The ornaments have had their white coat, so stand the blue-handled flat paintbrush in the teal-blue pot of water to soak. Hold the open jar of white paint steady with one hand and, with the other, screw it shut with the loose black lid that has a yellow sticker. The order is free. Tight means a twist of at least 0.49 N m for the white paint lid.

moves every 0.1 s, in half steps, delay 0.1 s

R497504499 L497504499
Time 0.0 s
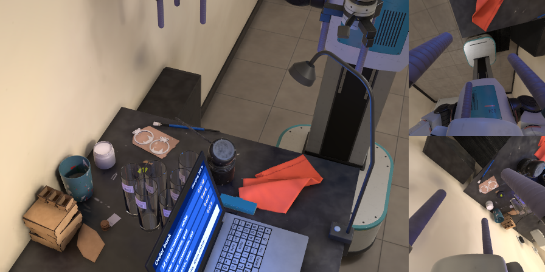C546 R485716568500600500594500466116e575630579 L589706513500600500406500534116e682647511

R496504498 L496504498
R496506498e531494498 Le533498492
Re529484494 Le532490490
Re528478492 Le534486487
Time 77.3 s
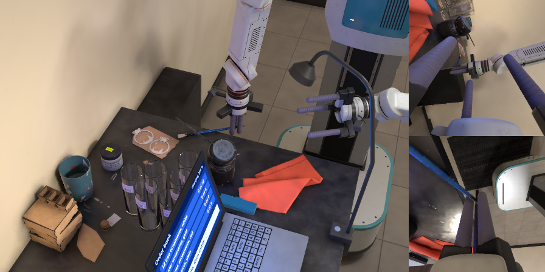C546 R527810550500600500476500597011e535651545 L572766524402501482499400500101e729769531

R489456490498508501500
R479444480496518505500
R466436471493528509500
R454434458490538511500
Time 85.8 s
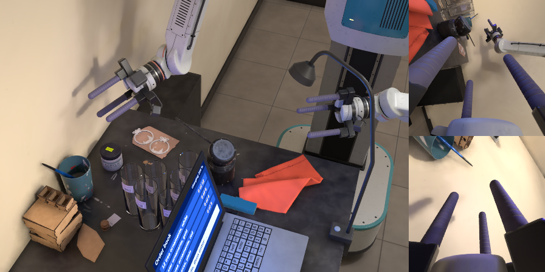C546 R433743502424519438563501423070e511645570 L572766524402501482499400500101e730769531

hold
hold
hold
hold
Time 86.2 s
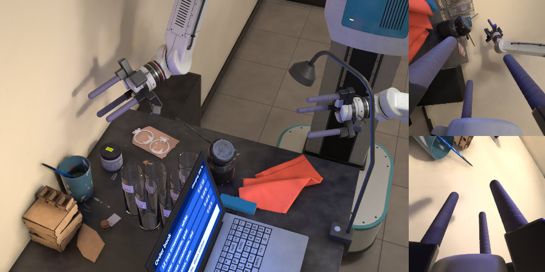C546 R433743502424519438563501423070e511645570 L572766524402501482499400500101e730769531

done
